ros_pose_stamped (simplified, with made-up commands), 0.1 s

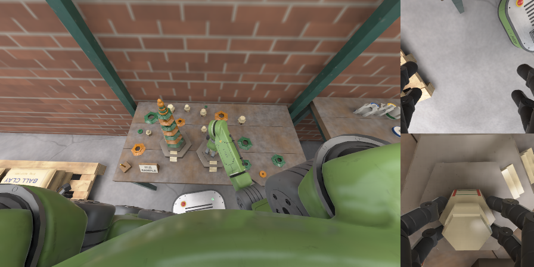R 391 -135 63, 0 0 -100, -77 64 0, 43, tips 19 -30 147, 18 30 146, -18 29 146, -18 -29 146. L 167 503 189, 1 0 -100, -59 -81 0, 119, tips 18 68 147, 18 -67 147, -18 -67 147, -18 67 147. Base. Camera 95 -9 829, 48 -7 -87, -15 -99 0
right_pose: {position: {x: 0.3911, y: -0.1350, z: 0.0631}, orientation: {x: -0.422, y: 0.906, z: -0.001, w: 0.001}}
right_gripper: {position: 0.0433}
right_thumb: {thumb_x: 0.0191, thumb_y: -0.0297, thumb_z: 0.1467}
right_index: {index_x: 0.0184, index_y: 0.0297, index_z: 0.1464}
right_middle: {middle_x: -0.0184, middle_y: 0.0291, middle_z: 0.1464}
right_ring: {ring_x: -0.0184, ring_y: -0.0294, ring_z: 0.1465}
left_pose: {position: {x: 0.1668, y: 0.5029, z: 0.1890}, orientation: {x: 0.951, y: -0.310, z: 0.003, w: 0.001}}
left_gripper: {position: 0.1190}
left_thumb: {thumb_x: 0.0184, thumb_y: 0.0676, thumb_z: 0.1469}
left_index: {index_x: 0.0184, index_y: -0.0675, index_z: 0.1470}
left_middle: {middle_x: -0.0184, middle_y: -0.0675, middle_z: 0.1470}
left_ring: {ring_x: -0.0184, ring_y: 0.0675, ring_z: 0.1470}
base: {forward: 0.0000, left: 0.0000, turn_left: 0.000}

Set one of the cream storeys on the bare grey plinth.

right_pose: {position: {x: 0.3912, y: -0.1358, z: 0.0636}, orientation: {x: -0.422, y: 0.906, z: -0.001, w: 0.001}}
right_gripper: {position: 0.0448}
right_thumb: {thumb_x: 0.0190, thumb_y: -0.0298, thumb_z: 0.1462}
right_index: {index_x: 0.0184, index_y: 0.0301, index_z: 0.1463}
right_middle: {middle_x: -0.0184, middle_y: 0.0296, middle_z: 0.1462}
right_ring: {ring_x: -0.0184, ring_y: -0.0296, ring_z: 0.1462}
left_pose: {position: {x: 0.1670, y: 0.5028, z: 0.1891}, orientation: {x: 0.951, y: -0.310, z: 0.003, w: 0.001}}
left_gripper: {position: 0.1011}
left_thumb: {thumb_x: 0.0184, thumb_y: 0.0586, thumb_z: 0.1469}
left_index: {index_x: 0.0184, index_y: -0.0565, index_z: 0.1470}
left_middle: {middle_x: -0.0184, middle_y: -0.0565, middle_z: 0.1470}
left_ring: {ring_x: -0.0184, ring_y: 0.0565, ring_z: 0.1470}
